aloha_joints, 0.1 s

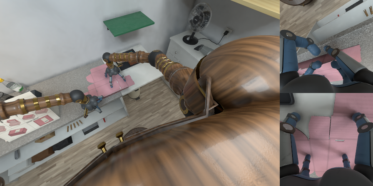R joints 26 65 -94 69 67 -77 -89, 769 -118 18, 0 0 -100, -71 70 0, 195, tips 0 -110 179, 109 0 179, 1 109 179, -110 0 179. L joints 42 88 -128 119 59 -54 15, 545 156 46, 12 -7 -99, -27 96 -10, 15, tips 0 0 179, 34 0 132, 0 -34 132, -34 0 132. Torso joints 523. Base. Camera 92 -32 849, 40 -24 -88, -51 -86 0
[0.733, 1.529, -2.235, 2.072, 1.028, -0.942, 0.260, 0.08, 0.000, 0.000, 0.179, 0.034, 0.000, 0.132, 0.000, -0.034, 0.132, -0.034, 0.000, 0.132, 0.453, 1.130, -1.642, 1.199, 1.178, -1.352, -1.558, 1.00, 0.000, -0.110, 0.179, 0.109, 0.000, 0.179, 0.001, 0.109, 0.179, -0.110, 0.000, 0.179, 0.523, 0.000, 0.000, 0.000]

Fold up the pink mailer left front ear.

[0.725, 1.554, -2.232, 2.021, 1.088, -0.905, 0.145, 0.08, 0.000, 0.001, 0.179, 0.034, 0.000, 0.132, 0.000, -0.034, 0.132, -0.034, 0.000, 0.132, 0.451, 1.125, -1.662, 1.209, 1.145, -1.341, -1.531, 1.00, 0.000, -0.110, 0.179, 0.107, 0.000, 0.180, 0.004, 0.110, 0.179, -0.112, -0.002, 0.179, 0.523, 0.000, 0.000, -0.001]
